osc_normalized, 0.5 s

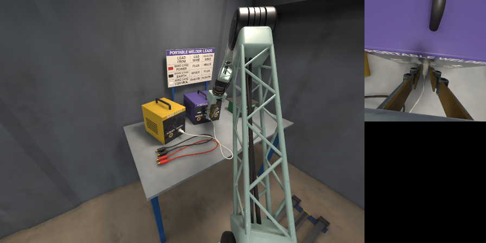R 825 -541 103, 30 -5 -95, -18 -98 0, 33. Base. Camera 57 166 678, 74 -41 -54, -49 -87 0

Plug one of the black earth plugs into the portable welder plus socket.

[-0.154, 0.507, 0.186, -0.001, -0.019, 0.460, 0.63, 0.000, 0.000, 0.000]
